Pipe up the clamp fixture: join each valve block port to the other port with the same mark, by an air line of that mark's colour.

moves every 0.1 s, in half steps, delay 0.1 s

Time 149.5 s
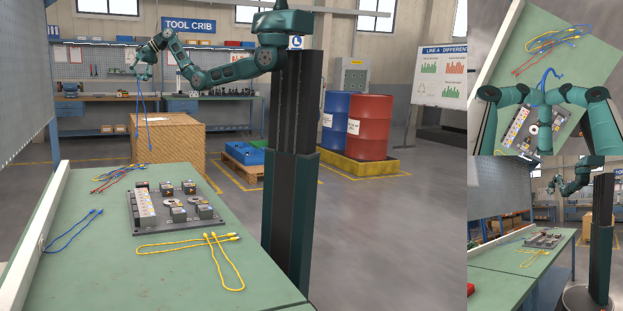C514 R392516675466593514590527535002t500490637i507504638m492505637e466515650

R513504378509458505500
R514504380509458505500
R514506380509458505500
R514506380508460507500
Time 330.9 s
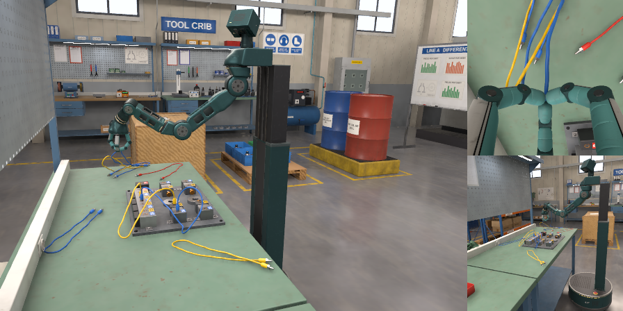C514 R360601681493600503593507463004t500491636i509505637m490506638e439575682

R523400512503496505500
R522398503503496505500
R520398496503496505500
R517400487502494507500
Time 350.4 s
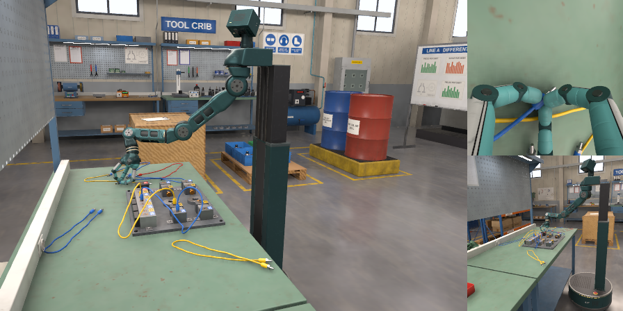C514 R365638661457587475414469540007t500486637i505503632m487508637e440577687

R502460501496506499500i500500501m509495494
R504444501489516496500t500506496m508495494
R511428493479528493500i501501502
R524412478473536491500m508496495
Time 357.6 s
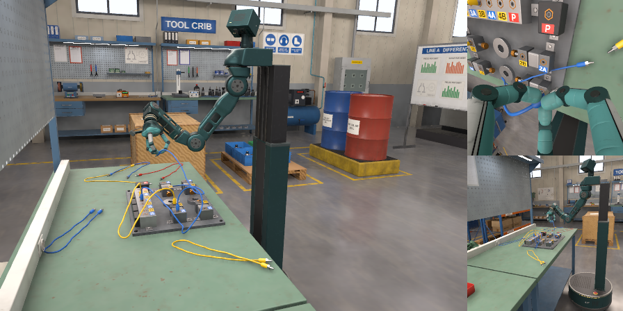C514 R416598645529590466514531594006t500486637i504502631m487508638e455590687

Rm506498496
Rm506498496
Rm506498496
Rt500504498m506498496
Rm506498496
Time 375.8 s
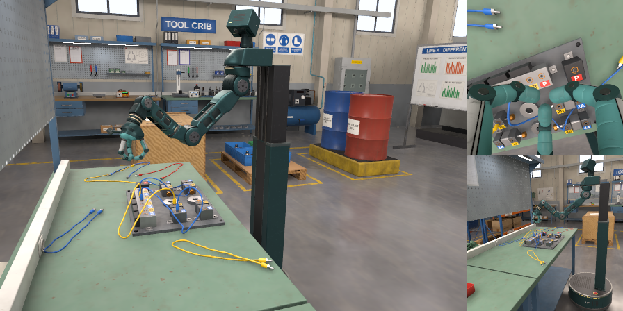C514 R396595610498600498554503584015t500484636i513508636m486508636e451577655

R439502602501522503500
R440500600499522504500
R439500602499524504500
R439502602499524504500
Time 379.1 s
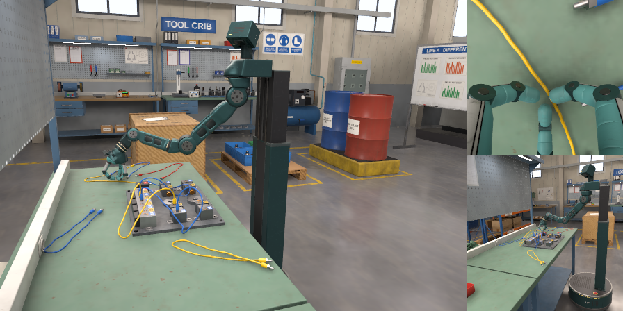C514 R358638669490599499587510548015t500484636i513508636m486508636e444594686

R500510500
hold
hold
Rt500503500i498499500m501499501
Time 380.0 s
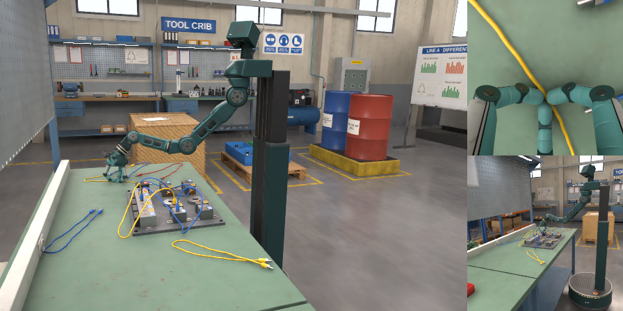C514 R358641670490599498587510548006t500489636i510506636m490506636e444594686

R500504500t500501499i495497499m504498500
Ri499499499m505497500
Rt500503497i496498497m503498497
Rt500506496i494496495m506497495
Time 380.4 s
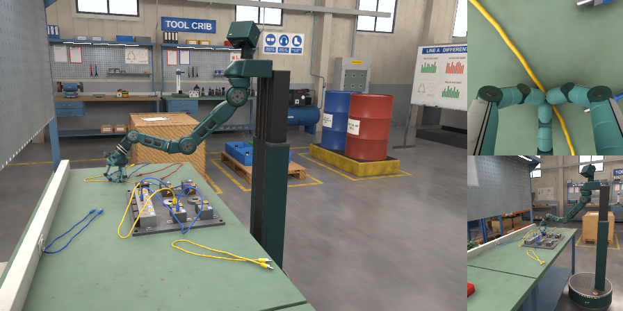C514 R358640670489599498587510548004t500490637i509505638m491505638e444594686

Rt500508495i491495493m508496493
Rt500507496
hold
hold
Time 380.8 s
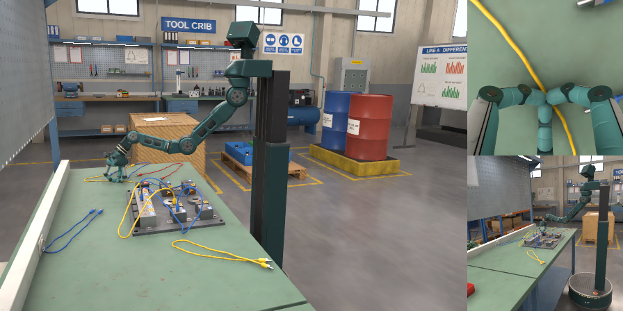C514 R358640670489599498587510548002t500492637i509505637m492505636e445594686

hold
R500498500
R500490500
R500474500
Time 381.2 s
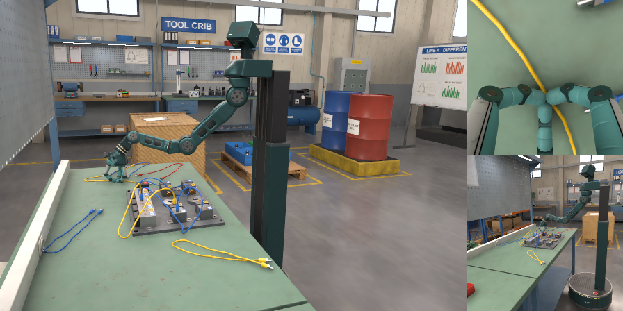C514 R358640670490599499587510548002t500492637i509505637m492505636e445594686

R500464500
R500474500
hold
hold
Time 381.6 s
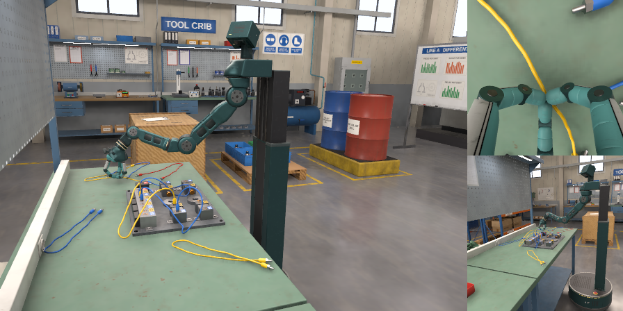C514 R358635670489599499587510548002t500492637i509505637m492505636e444593686

hold
hold
R492502497502506494500m507496495
R485504495502510488500t500503497i495497496m504498496
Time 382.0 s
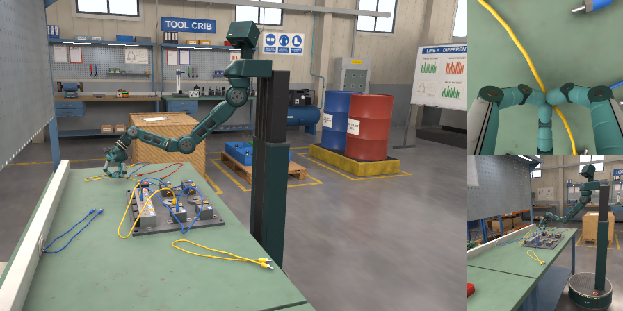C514 R358635670490599499587510548002t500492637i509505637m492505636e444593686

R482508492501512485500t500497498i501500498m499501498
R484510492500510487500t500492499i505503499m495503500
R491512495502506494500t500492500i505503500m494504500
R498514499t500494501m495503501
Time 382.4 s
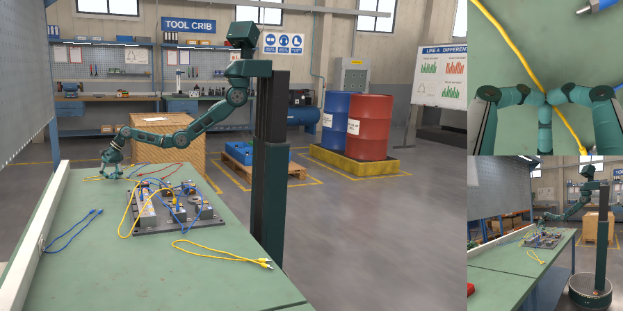C514 R355637668499600500591501541006t500489635i510506636m491505635e437585684

R502516501500500500500t500498501
R500516500
R500514500
R500512500
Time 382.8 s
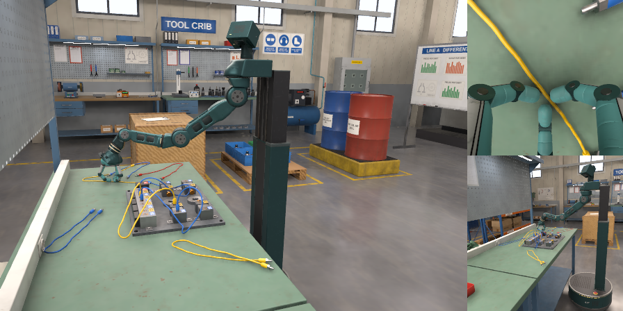C514 R355640668500600500591500541017t500483637i514508636m486508636e436585683

hold
hold
Rt500503500i498499500m502499500
Rt500505500i496498500m504498500
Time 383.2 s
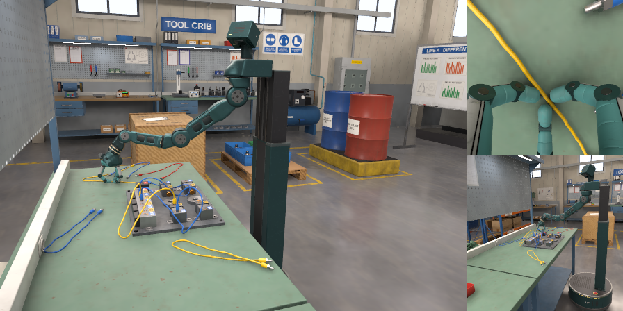C514 R355641668500600500591500541016t500484636i514508636m486508636e436585683

Rt500505500
Rt500504500i496498500m504498500
Rt500504500i496498500m504498500
Rt500504501i496498501m504498501
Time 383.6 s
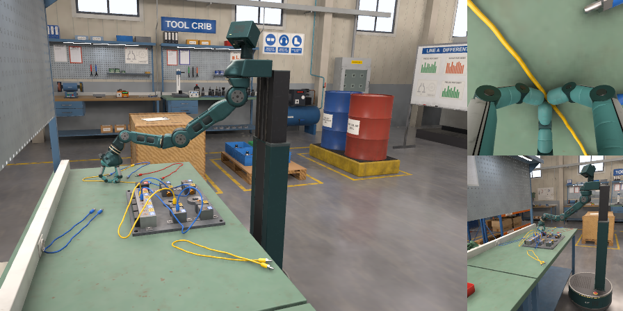C514 R355641668500600500591500541006t500490636i510506636m490506636e436585683

Rt500504500i496498500m504498500
Rt500500499i495497500m505497500
Rt500500499i498499499m503498499
Rt500504498i496498497m504498497
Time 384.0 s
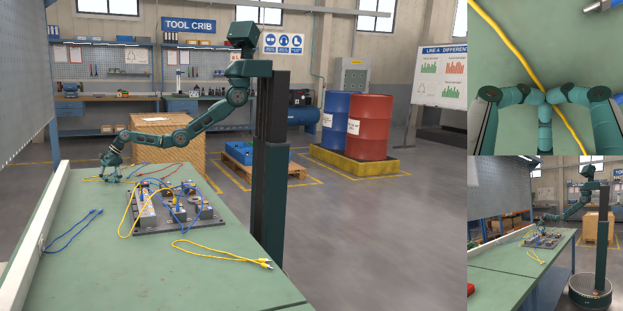C514 R355640668499600500591500541004t500490637i509505638m491505638e436585683

Rt500506496i493496494m506496494
Rt500507495i491495493m508495493
hold
Rt500507496
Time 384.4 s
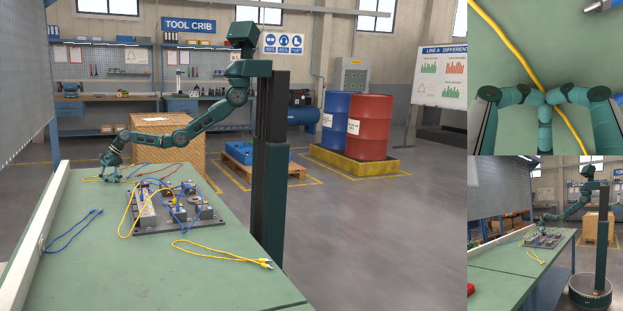C514 R355641668499600500591500541003t500491637i509505637m491505637e436585683

hold
R500500500
R500492500
R500476500
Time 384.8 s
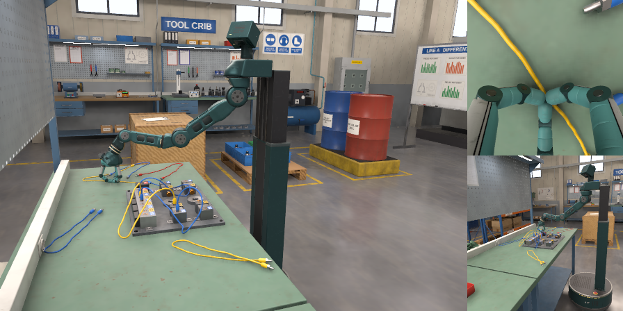C514 R355640668500600500591500541003t500491637i509505637m491505637e436585683

R500464500
R500474500
R500490500
hold
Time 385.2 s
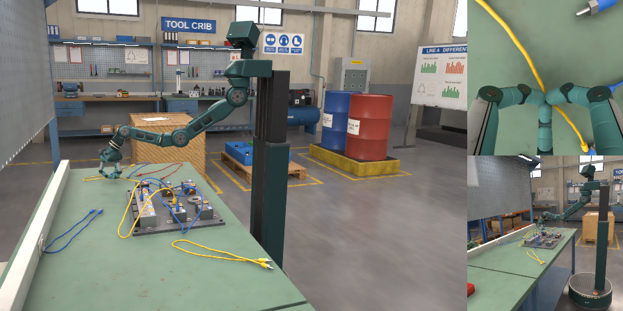C514 R355635668500600500591500541003t500491637i509505637m491505637e436584683

hold
R492510497500508500500
R487518494500514500500
R491520495
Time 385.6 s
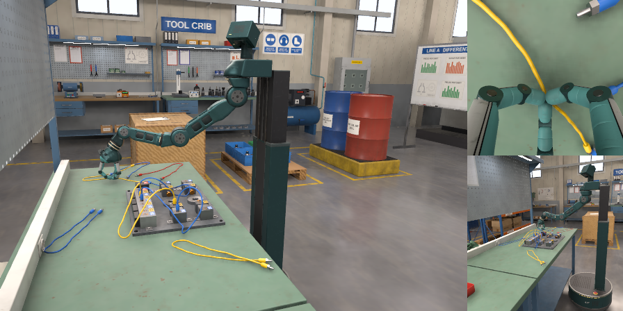C514 R354637668500600500593500537003t500491637i509505637m491505637e436584683

R498520499
R502518501
R500512500
hold
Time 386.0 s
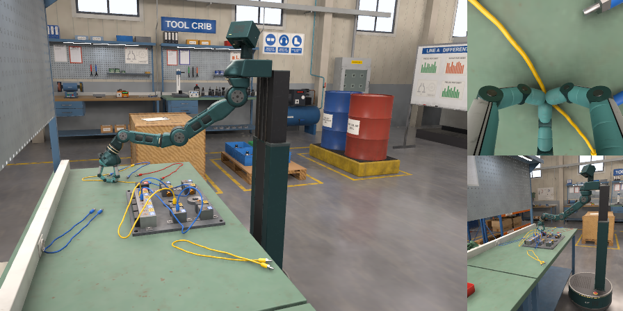C514 R353640667500600500594500535003t500491637i509505637m491505637e435583682

hold
hold
hold
hold
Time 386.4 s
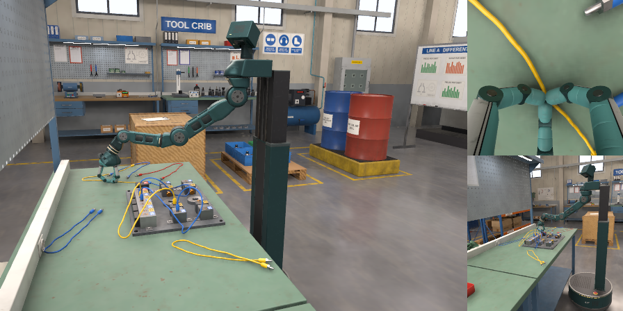C514 R353640667500600500594500535002t500491637i509505637m491505637e435583682

R502504494500494500500
R502506486500484500500
R505504478499472497500
R507504471499464497500
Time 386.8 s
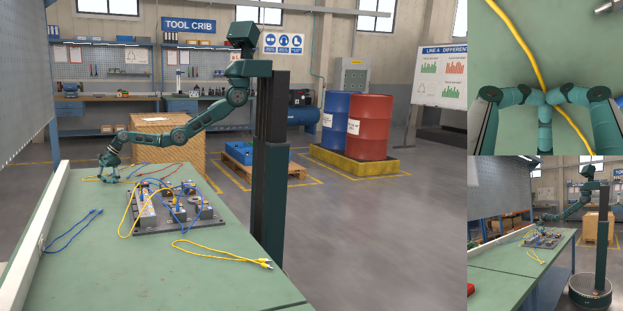C514 R353641666499600500591500542002t500491637i509505637m491505637e435583682

R508504469500462500500
R508504469500462500500
R508504469500460500500
R508504469498460499500
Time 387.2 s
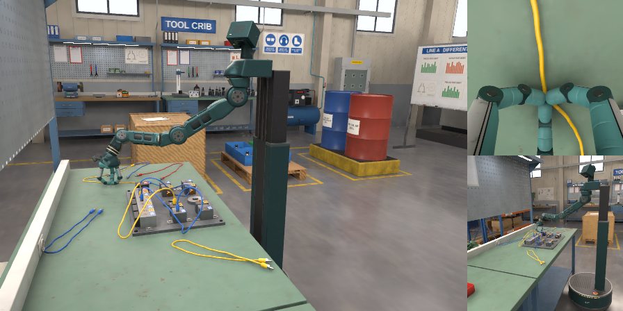C514 R355641659500600500575500566002t500492637i508505637m491505637e434581681

R507504471499462497500
R509504472501462498500
R510504470500460500500
R511504468499460502500
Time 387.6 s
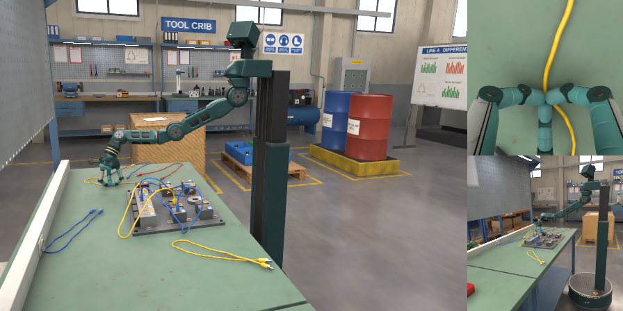C514 R357641653500600500553500585002t500492637i508505637m491505637e431576679

R513504468499462504500
R514504469499462504500
R517504468499460504500
R517504468498460506500
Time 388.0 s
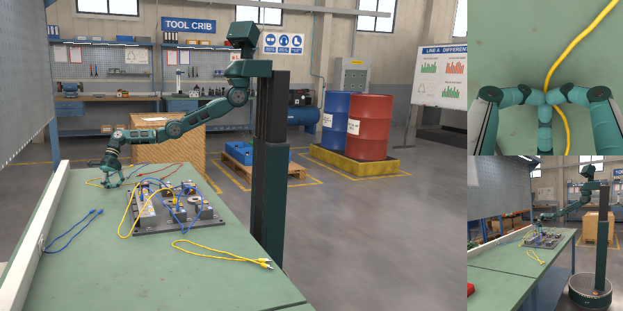C514 R359641647497600499527501596002t500492637i508505637m492505637e430573677

R517504468498462506500
R517504468501464504500
R511504478501478503500
hold
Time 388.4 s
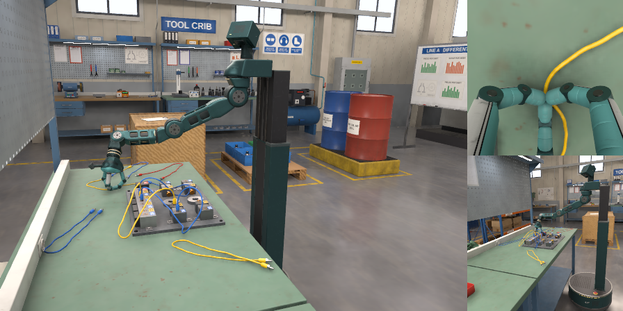C514 R362641640493600498500502600002t500492637i508505637m492505637e430572675

R503504499500498500500
hold
hold
R506504487500496500500
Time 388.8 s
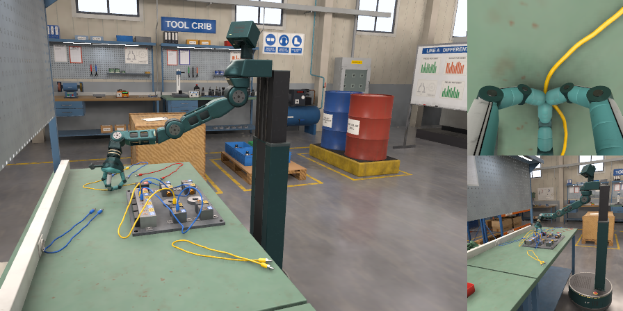C514 R363641640493600498499502600002t500492637i508505637m492505637e430572674

R511504474499490502500
R518504459499486502500
R521504448499484502500
R523504444499486504500
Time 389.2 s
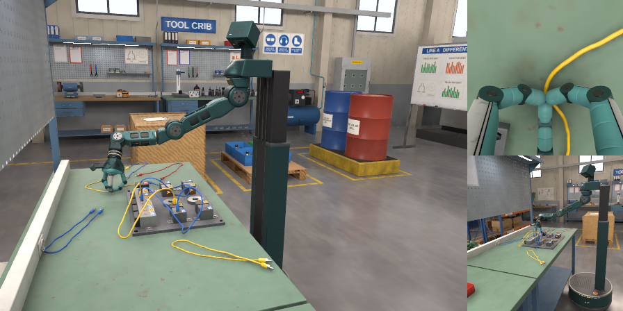C514 R365641634492600497491503600002t500492637i508505637m492505637e431573672

R523504442499488504500
R521504444499490502500
R519504443497494501500
R519504441497496503500
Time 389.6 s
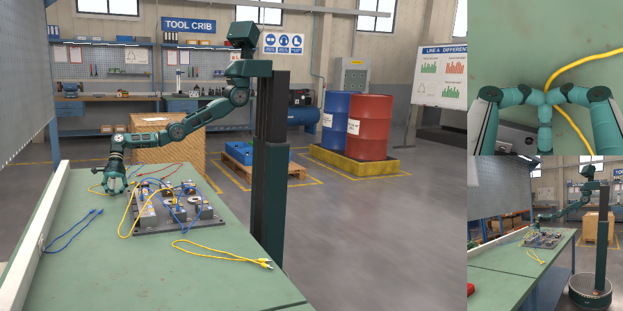C514 R370640622490599495483503599002t500492637i508505637m492505637e433574666

R521506442
R519506443497498501500
R518504445497498501500
R514506456497498501500
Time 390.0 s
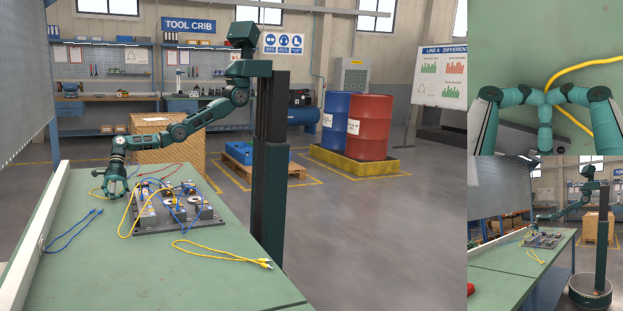C514 R374640610489599493481505598002t500492637i508505637m492505636e436574660

R509506472497498501500
R505506485
hold
hold
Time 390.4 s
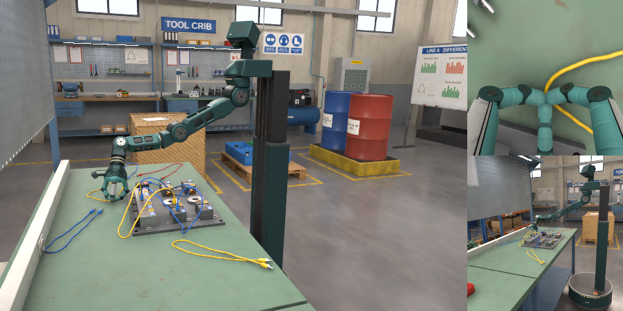C514 R376640605488599492480506598002t500492637i508505637m492505636e437573657

R501506504501492503500
R498504512501484503500
R496506524503476505500
R496506532502470507500
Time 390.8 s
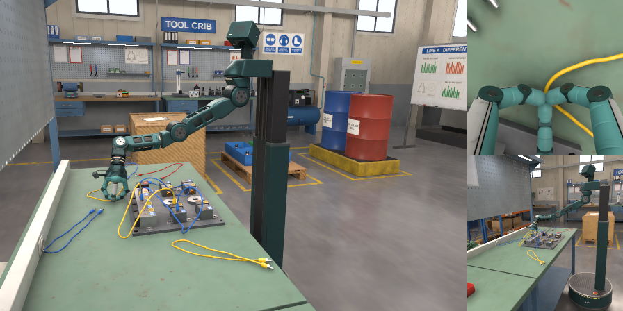C514 R376640606487599491472505596002t500492637i508505637m492505636e436573658

R497506535504468508500
R495506534504468508500
R496506526504476506500
R497506516503484503500
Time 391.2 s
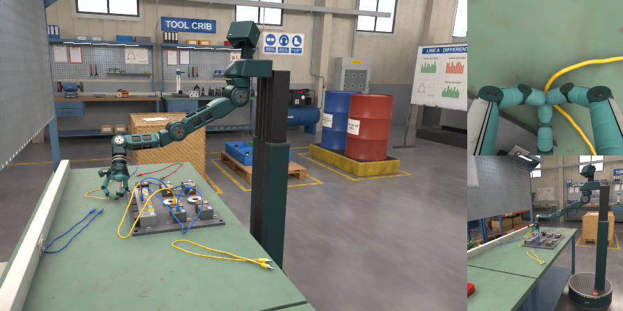C514 R374640613483598490451501587002t500492637i508505637m492505636e435572661

R499506510
hold
hold
hold
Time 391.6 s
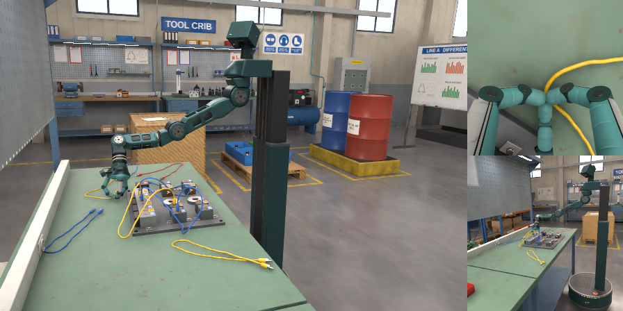C514 R374640614483598490447500585002t500492637i508505637m492505636e434572661

R500500500
hold
hold
hold
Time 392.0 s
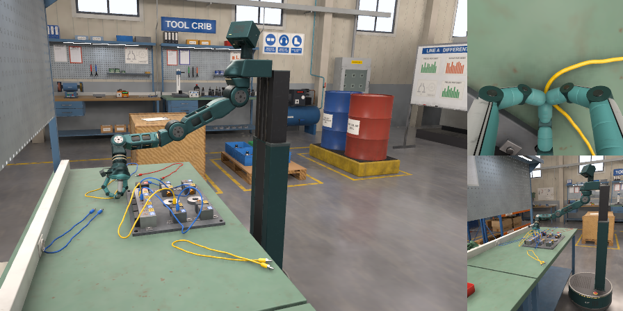C514 R374640614483598490447500585002t500492637i508505637m492505637e434572661

hold
R498502499t500503497i494497495m505497496
Rt500498498i500500497m500500498
Rt500493499i505503499m495503499
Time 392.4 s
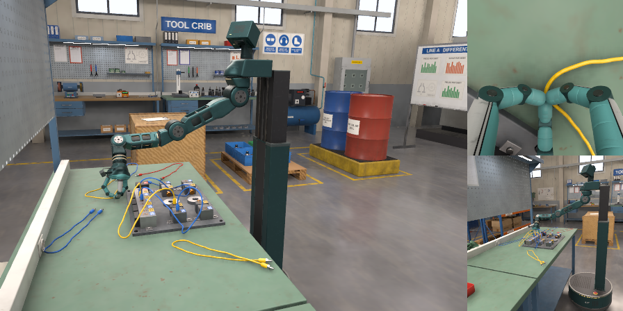C514 R374640614483598490447500585002t500492637i509505637m492505636e434572661

Rt500492500i506503500m494503500
Rt500494501i505503501m493504501
Ri504502501m494503502
hold
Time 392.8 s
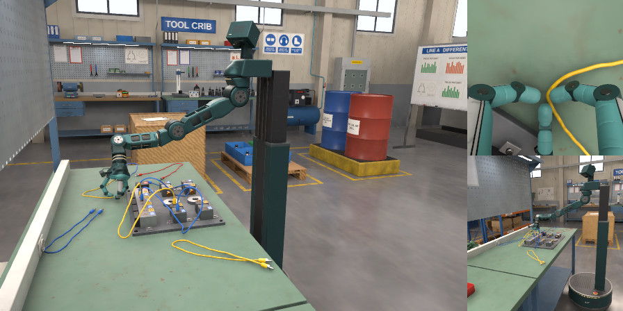C514 R374640614483598490447500585015t500484636i514508637m487508635e434571661

R500500500i501500500m496502502
R499480504i499499499
R499456510501504498500m497501502
R492442537501514496500m501499501
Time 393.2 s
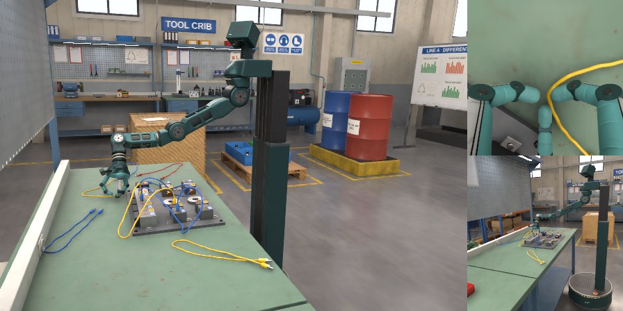C514 R374637615483598490447500585019t500483636i515509637m483510637e434572661

R484440568501526492500m502499500
R477456589499536489500
R474478599501544490500m502499499
R476496599501548490500
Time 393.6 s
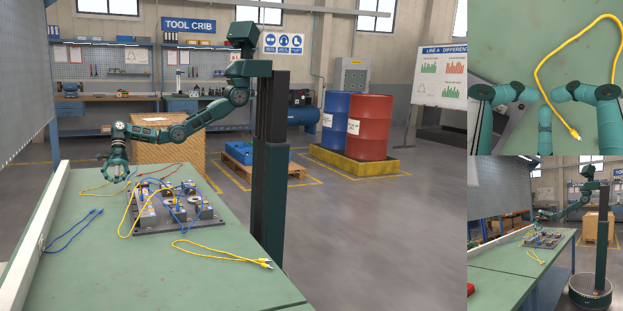C514 R370627630487599494467502594018t500483636i515508636m485509637e434577669

R476502597501548490500
R476504597501548492500
R476504597501548492500
R476506597501548492500
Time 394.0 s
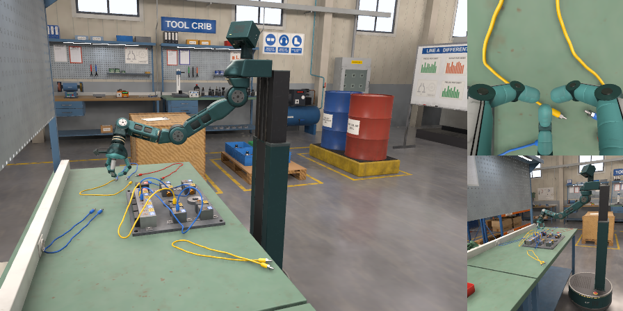C514 R365627652493600498504503600017t500483636i515508636m486508636e434580680

R474506599500550494500
R474508603502544494500
R476510604501536496500
R479512588501526498500
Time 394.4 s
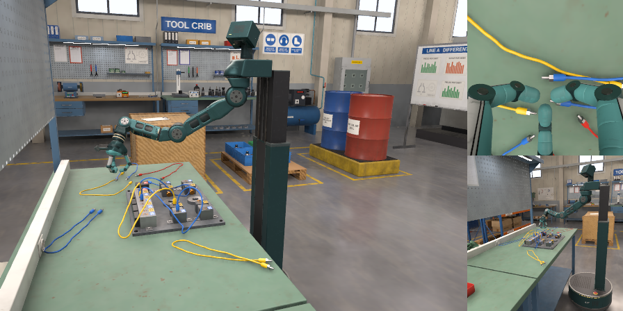C514 R359628674498600499538501593017t500483636i515508636m486508636e432580690

R484516562502514501500
R491512533
hold
R500500500500500500500
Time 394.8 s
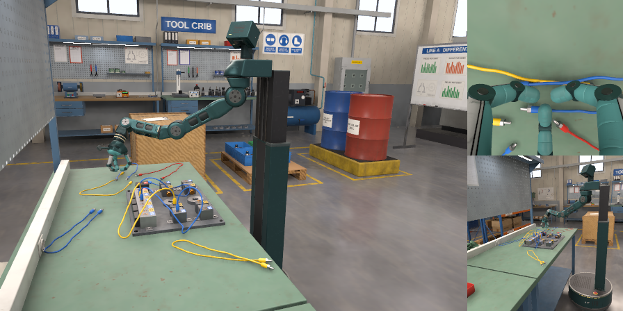C514 R356631686498600500547501588017t500483636i515508636m486508636e431577697

hold
hold
R494512504
R491524510500498500500
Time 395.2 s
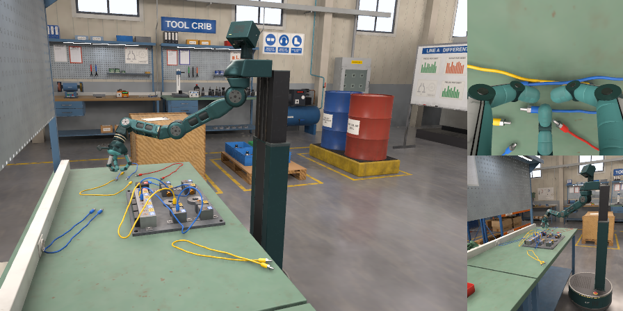C514 R356631686498600500547501588017t500483636i515508636m486508636e431577697

R487528513500496500500
R490530511
R494526506
R499520504
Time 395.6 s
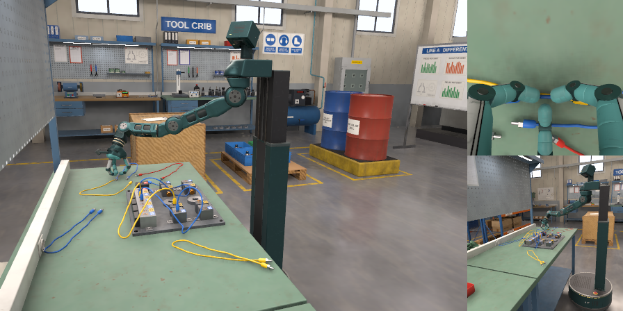C514 R354638688499600500545501589017t500483636i515508636m486508636e428571699

R499514502
R500510500
hold
hold
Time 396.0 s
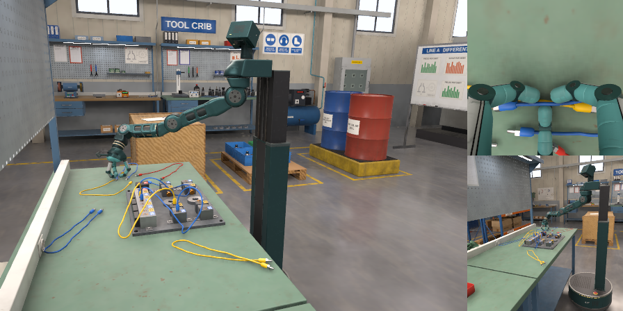C514 R353641689499600500545501589017t500483636i515508636m486508636e426569699

hold
Rt500504500i496498500m504498500
hold
Rt500504500i496498500m504498500
Rt500504500i496498500m504497500
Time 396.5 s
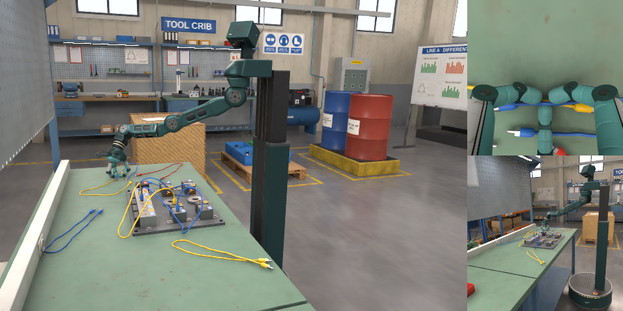C514 R353641689499600500545501589010t500487636i512507636m489507637e427569699

Rt500504500i496497500m505497500
Rt500505500i495497500
Rt500501498i498499498m502499498
Rt500504497i494497496m506497496
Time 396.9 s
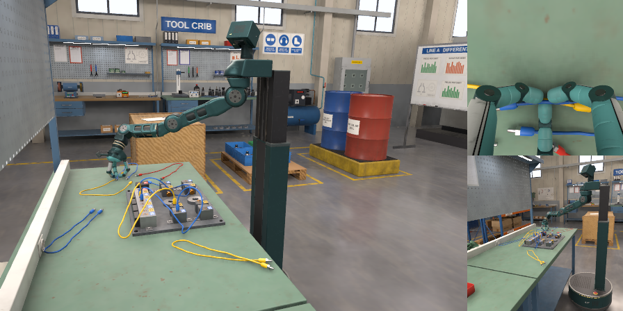C514 R354640689498600500545501589007t500488638i511506638m490506638e426569699

Rt500507495i492495493m509495493
Ri491495494m510494494
R500502500t500507496
Rm509495494
